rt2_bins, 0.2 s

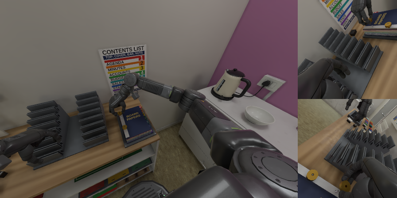R 494 -35 116, 0 0 -100, 0 100 0, 19, tips 16 29 125, 24 62 125, 6 63 125, -10 43 56, -22 42 51. L 380 261 162, 0 0 -100, -87 50 0, 62, tips 15 -8 124, 24 -85 125, 6 -85 125, -10 -41 66, -21 -39 60. Base. Camera 78 -33 576, 67 -31 -67, -41 -91 1

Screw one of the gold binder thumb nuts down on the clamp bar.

0 128 128 128 128 128 128 245 128 128 128 128 128 128 128 128 128 128 128 128 128 128 128 128 128 128 128 128 128 90 128 128 128 128 128 128 128 128 128 128 128 128 128 128 128 128 128 128
